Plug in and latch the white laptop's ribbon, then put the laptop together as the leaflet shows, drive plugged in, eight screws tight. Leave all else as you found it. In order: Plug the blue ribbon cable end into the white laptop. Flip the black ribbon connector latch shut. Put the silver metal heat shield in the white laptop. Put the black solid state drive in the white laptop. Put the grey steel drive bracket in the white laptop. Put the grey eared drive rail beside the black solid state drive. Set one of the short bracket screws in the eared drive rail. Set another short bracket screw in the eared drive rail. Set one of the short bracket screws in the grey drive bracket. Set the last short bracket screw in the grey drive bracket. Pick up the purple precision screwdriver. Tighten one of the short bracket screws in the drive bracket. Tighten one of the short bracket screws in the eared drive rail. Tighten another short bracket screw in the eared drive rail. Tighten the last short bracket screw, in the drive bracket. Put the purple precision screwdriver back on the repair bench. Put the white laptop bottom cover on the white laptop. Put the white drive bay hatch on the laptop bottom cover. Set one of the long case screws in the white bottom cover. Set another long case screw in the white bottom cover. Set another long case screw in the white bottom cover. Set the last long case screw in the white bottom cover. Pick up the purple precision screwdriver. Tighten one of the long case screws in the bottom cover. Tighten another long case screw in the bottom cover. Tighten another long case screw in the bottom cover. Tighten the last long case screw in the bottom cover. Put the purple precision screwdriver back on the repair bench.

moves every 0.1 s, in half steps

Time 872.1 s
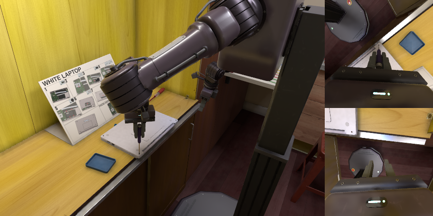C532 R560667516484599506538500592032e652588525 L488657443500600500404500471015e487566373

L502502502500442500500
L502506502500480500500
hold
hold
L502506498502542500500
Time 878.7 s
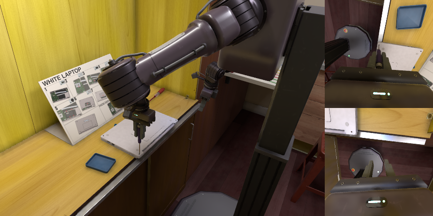C532 R560667517484598506538500592032e652588525 L488657443500600500417500556015e485563374

L500506498500604500500
L500506498502604500500e491484504
L500506498502604502500
L500506500500604502500
L500506500500604502500
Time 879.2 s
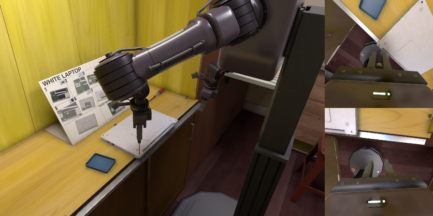C532 R560667516484598506538500592032e652588525 L488657443500600499499501600015e483560376

L500506500502604500500
L500506500502604500500
L500506500502604502500
L500506500502604502500
L500506500502604500500
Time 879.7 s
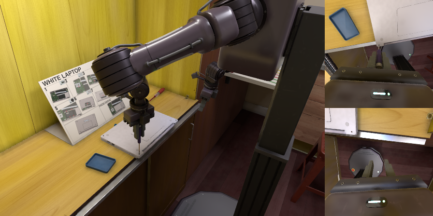C532 R560667516484598506538500592032e652588525 L488657443500600499581500558015e481558377

L500506500502604500500e491484508
L502506500502604500500
L502506500502604500500
L502506500502604500500
L502506500502602500500
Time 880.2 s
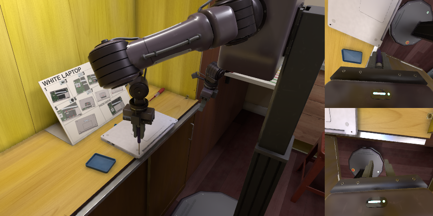C532 R560667517484599506538500592032e652588525 L487657443500600499594499467015e479554378

L502506500502604500500
L502504500502598500500
L502500500500562500500
L502496500500516500500
L502494500500464502500
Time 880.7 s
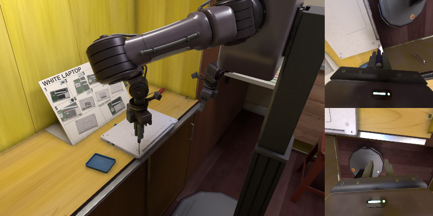C532 R560668517484599506538500592032e652588525 L487657444500600500557499418015e478552379

L503496497500420502500
L503498497500402500500e503506495
L502500498500400500500
L500500500500400500500
L502500500500398500500
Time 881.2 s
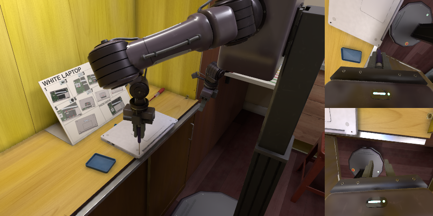C532 R560667516484599506538500592032e652588525 L487657443500600500599500489015e480555378

L502498498500398502500
L502498498500398502500
L502500500500400500500
L502500500500400500500e502506500
L502500500500398500500
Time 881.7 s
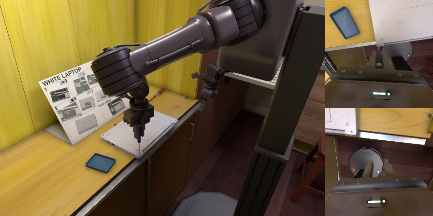C532 R560667516484599506538500592032e652588525 L487657443500600500566500575015e481557376

L502500500500398500500
L502500500500398500500
L502498500500398500500
L502498500500400500500
L504500499500400500500
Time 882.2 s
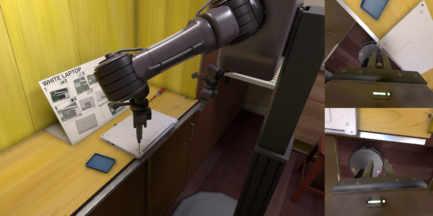C532 R560667516484599506538500592032e652588525 L488657443500600500485500599015e483561374

L504500499498400500500
L502498500498398500500e502508502
L502498502500398500500
L502500500500400500500
L502500500500398500500
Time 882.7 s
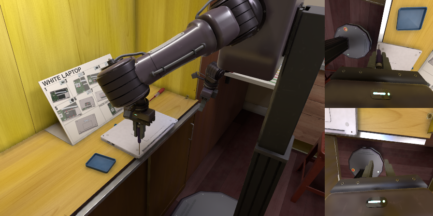C532 R560667517484599506538500592032e652588525 L488657443500600500407500537015e485563374

L502500500500398500500
L502500500500398500500e502506502
L502500502500406502500
L502502502500442500500
L502504500500480500500
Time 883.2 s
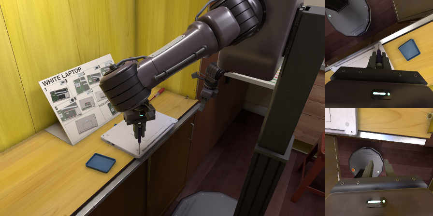C532 R560667516484599506538500592032e652588525 L488657444500600500410500456015e486565374

hold
hold
hold
L502506498500542500500
L502506498500586500500
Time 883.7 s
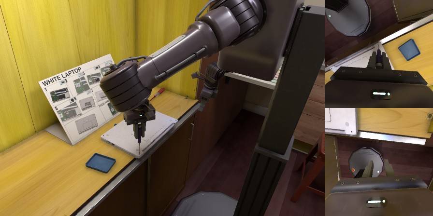C532 R560667516484599506538500592032e652588525 L488657444500600500406500466015e486565374

L502504498500602500500
L502506498500604500500
L502506498500604500500
L502506498500604500500e491486506
L502506498500604500500
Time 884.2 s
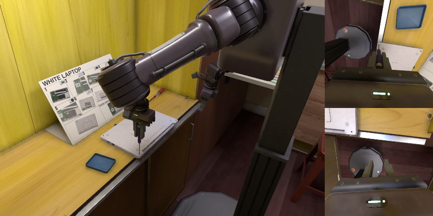C532 R560667516484598506538500592032e652588525 L488657444500600500418500557015e484562374

L502506498500604500500
L500506498500604500500
L500506498500604500500
L500506498500604500500
L500506498502604502500
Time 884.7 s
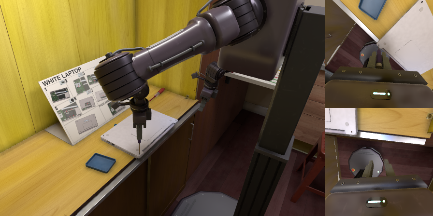C532 R560667517484598506538500592032e652588525 L488657444501600499490501599015e483560376

L500506498502604502500e493486504
L500506498500604502500
L500506500500604502500
L500506500500604500500
L500506500502602500500
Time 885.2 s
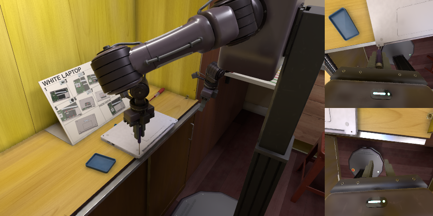C532 R560667517484599506538500592032e652588525 L488657443500600499581500558015e481557377

L500506500502602500500
L502504500502604502500
L502506500502604502500e493486506
L500506500502604500500
L500506500502604500500
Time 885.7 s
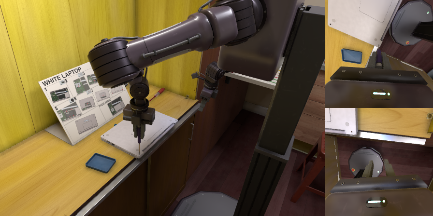C532 R560667516484598506538500592032e652588525 L487657443500600499595500467015e479554379

L502506500502604500500
L502504500502598500500
L502500500500562500500
L502496500500516500500
L502494500500462500500
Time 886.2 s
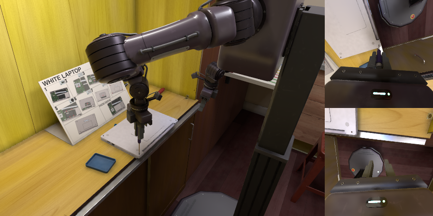C532 R560668517484599506538500592032e652588525 L487657444500600500557500418015e478552380

L502496500500420500500
L502498500500404502500
L502500498500400502500e503506495
L502500498500398500500
L502500498500400500500
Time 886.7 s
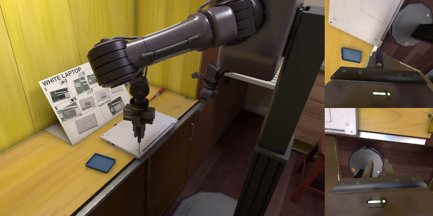C532 R560667516484599506538500592032e652588525 L488657443500600500598500480015e479554378

L502500498500400500500
L502498500500400500500
L502498500500398502500
L502500500500398502500
L502500500500398500500
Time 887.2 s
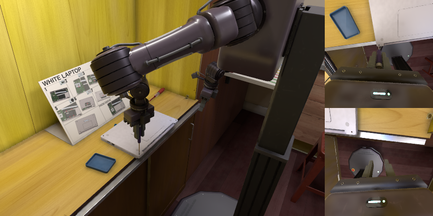C532 R560667516484599506538500592032e652588525 L488657443500600500566500576015e481558376

L502500500500400500500e502506502
L502500500500400500500
L502498500500398500500
L502498498500398500500
L502498500500400500500
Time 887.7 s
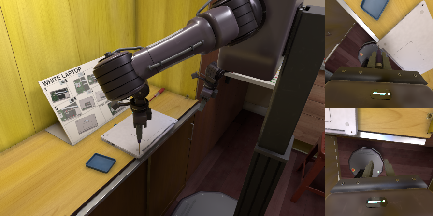C532 R560667517484599506538500592032e652588525 L488657443500600500485500599015e483560375

L504500499500400500500
L504500499500398500500
L502500502500398500500e502506502
L502500502500400500500
L500498502500400500500
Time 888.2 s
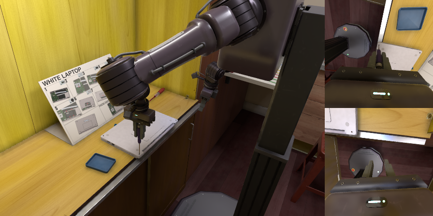C532 R560667516484599506538500592032e652588525 L488657443500600500407500536015e484562374

L502498500500398500500
L502500500500398500500
L502500500500406500500
L502502500500442500500
L502506500500480500500
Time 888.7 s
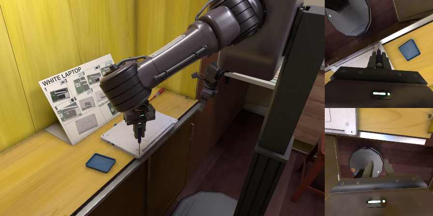C532 R560667516484599506538500592032e652588525 L488657443500600500410500456015e486565373

hold
hold
hold
L502506498500544500500
L502506498500586500500e491488504
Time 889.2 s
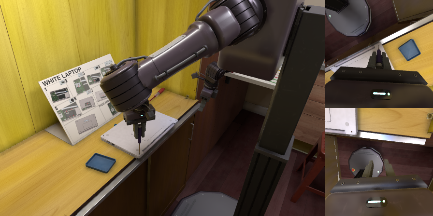C532 R560667516484599506538500592032e652588525 L488657444500600500406500466015e486565374

L502506498500600500500
L502504498500602500500
L502504498500604500500
L502506498502606500500
L502506498502604500500
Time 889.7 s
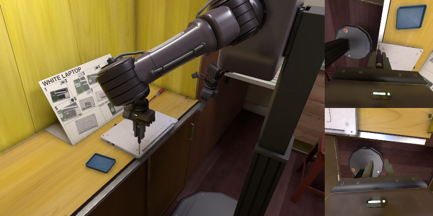C532 R560667517484599506538500592032e652588525 L488657443500600500418500557015e484562374

L502506498500604500500
L502506500500604500500e491488506
L502506498500604500500
L502506498500604500500
L502506498502604500500
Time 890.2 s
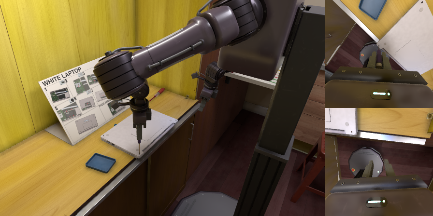C532 R560668517484599506538500592032e652588525 L488657443500600499499501600015e482559376

L502506498502604500500
L502506500500604500500
L502506500500604502500e491488508
L502506498502604500500
L502506498502604500500
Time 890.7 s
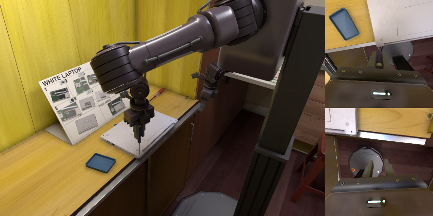C532 R560668517484599506538500592032e652588525 L487657444500600500581500559015e481556377

L502506498500606500500
L502506498500606500500
L502506498500604500500
L502506498500604500500e490484512
L502506498500606500500
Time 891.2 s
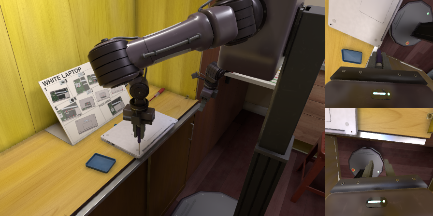C532 R560667516484598506538500592032e652588525 L487657444500600500595500468015e479553379

L502506498500606500500
L502504498500598500500
L502500498500562500500
L503496497500516500500
L502496498500462500500
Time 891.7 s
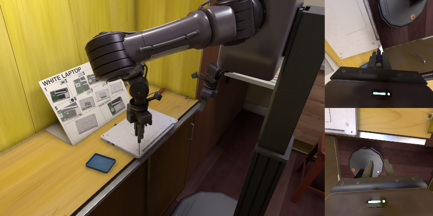C532 R560668517484599506538500592032e652588525 L487657444500600500557500418015e478551380

L502496500500420500500
L502498498500404500500
L502498498500400500500
L502500500500398500500
L502500500500398500500
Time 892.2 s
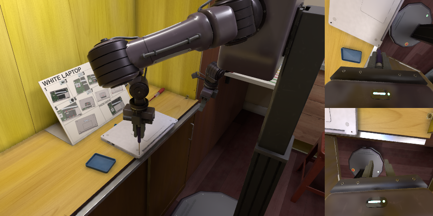C532 R560667516484599506538500592032e652588525 L488657444500600500599500490015e480554378

L502500498500400500500e502504500
L502500498498400500500
L500498500500400502500
L502500500500398502500
L504500499500398500500
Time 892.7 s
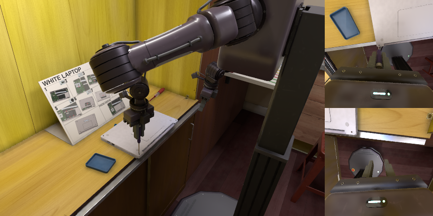C532 R560667517484599506538500592032e652588525 L487657443500600500566500575015e481556376

L504498499500398500500
L502498500500398500500
L502500500500400500500
L502500500500400500500
L502500500500398500500e502506500
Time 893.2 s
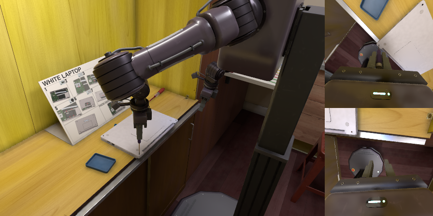C532 R560667516484599506538500592032e652588525 L488657443500600500476500597015e483560375

L502500500500398500500
L502498500500400500500
L502498500500400500500
L502500500500398500500
L502500500500398500500
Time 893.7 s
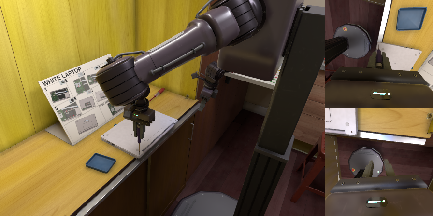C532 R560667516484599506538500592032e652588525 L488657443500600500407500536015e484562374

L502498500500400500500
L502498502500400500500e502506502
L502500502500406500500
L502504500500440500500
L502506500
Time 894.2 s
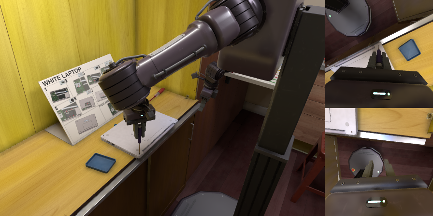C532 R560667517484599506538500592032e652588525 L488657444500600500409500458015e486565374

hold
L502506500500500500500
hold
hold
L502506498502548500500
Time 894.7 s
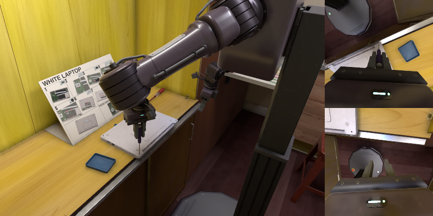C532 R560668517484599506538500592032e652588525 L488657444500600499411500455015e485565374

L502506498502594500500
L502506498500610500500
L502506498500612500500
L502506498500614500500e491486504
L502506498500614500500
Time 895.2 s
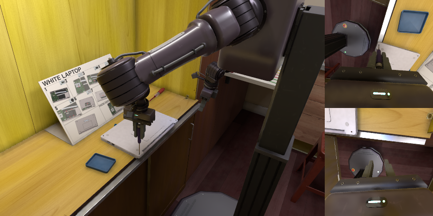C532 R560668517484599506538500592032e652588525 L488657444500600500407500537015e484562375

L502506498500614500500
L502506498500616500500
L501506496500614500500
L501506496500614500500e493488506
L502506498500614500500
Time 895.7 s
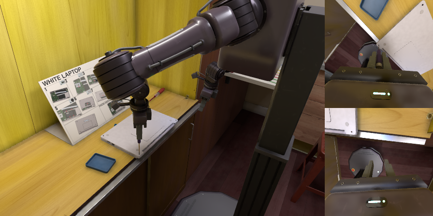C532 R560667517484598506538500592032e652588525 L487657444500600500485500599015e482559376

L502504498500606500500
L502498498500568500500
L502492498500520500500
L503488497500462500500
L504490499500416500500
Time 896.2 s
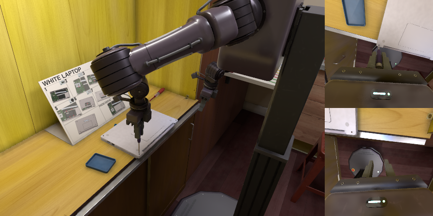C532 R560667517484599506538500592032e652588525 L487656443500600500532500595015e482558376

L504492499500396500500e502502498
L502492500500400502500
L502496500500436500500
hold
L500498500500496500500
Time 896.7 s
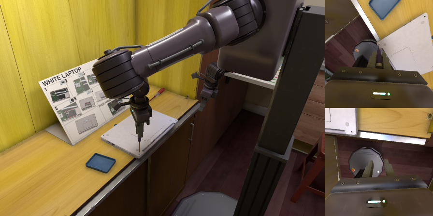C532 R560667516484599506538500592032e652588525 L488655443501600500466500594015e482559375

hold
hold
hold
hold
hold
L502500498
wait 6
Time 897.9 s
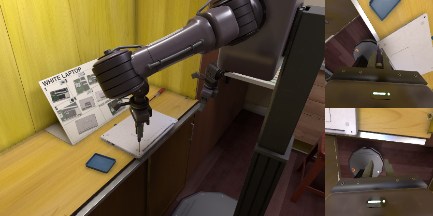C532 R560667516484599506538500592032e652588525 L488655443500600500465500594015e482558375

L504508499
L504516499
L502516500
L502510500
hold
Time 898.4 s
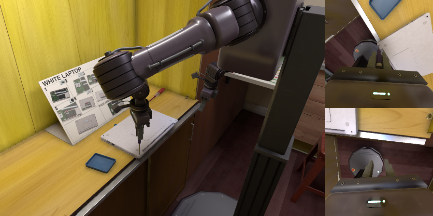C532 R560667516484598506538500592032e652588525 L488657443500600500465500594015e483559375

hold
hold
L502508500500546500500
L502508500500592500500
L502508500502608500500
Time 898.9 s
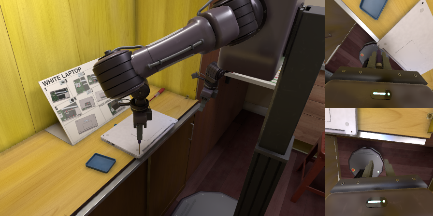C532 R560667517484598506538500592032e652588525 L488657443500600499498501600015e482559376

L502508500502602500500
L502508500502564500500
L502506500500524500500
L502494498
L503484497
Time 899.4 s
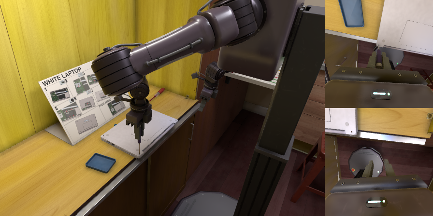C532 R560668517484599506538500592032e652588525 L488657443500600500545500589015e481558376

L504482499
hold
hold
hold
hold
hold
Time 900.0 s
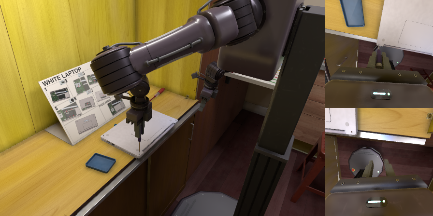C532 R560667516484599506538500592032e652588525 L488655443500600500545500589015e481557376

hold
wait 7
L493486504500486500500e495490503
L480476512500468500500
L464478524500442500500
L450488533500418500500
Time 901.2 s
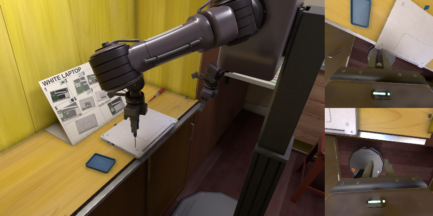C532 R560667516484599506538500592032e652588525 L482651447500600500514500599015e480556378

L444494536500406500500
L448498534500400502500
L451498531498398502500
L453498530500398500500e492510539
L455498530500398500500e488496539
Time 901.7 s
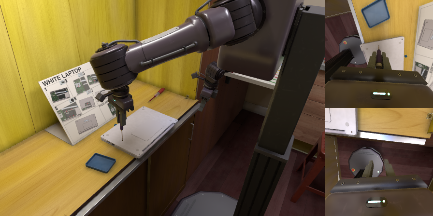C532 R560667517484599506538500592032e652588525 L469651456500600500434500575015e478559387

L453498530500398502500e488496541
L453498530500398502500e489496543
L453498530500398500500e491496545
L449498531500400500500e494502548
L448498534500404502500
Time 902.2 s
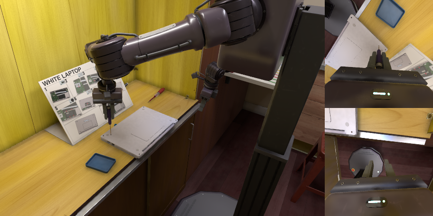C532 R560667517484599506538500592032e652588526 L454651465500600500402500480015e476558398

L450502533500416502500
L455508530500430500500
L471516518500452500500
L487518507500474502500
L498510500500490502500
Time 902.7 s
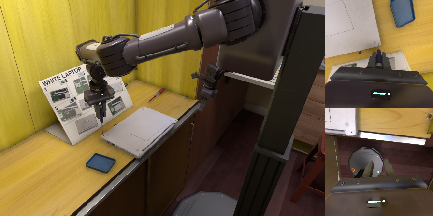C532 R560667517484599506538500592032e652588526 L445655471500600499423500437015e476562409

L502502500
hold
L502498498500500500500
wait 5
L502498498
hold
hold
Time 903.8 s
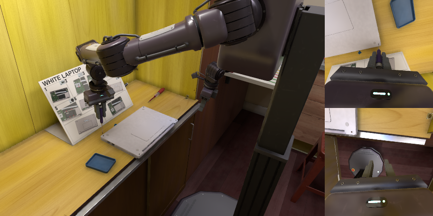C532 R560667517484599506538500592032e652588526 L445655471500600500423500437015e477562409

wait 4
L506506499
L506512499
L505512497
L502508498
hold
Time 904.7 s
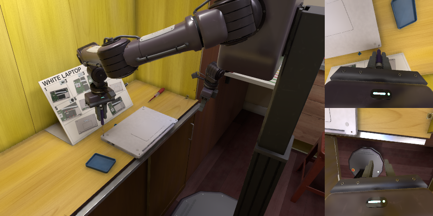C532 R560667517484599506538500592032e652588526 L446657471500600500423500437015e477563409

hold
hold
L502504498502542500500
L502504498502584500500
L502504498500600500500
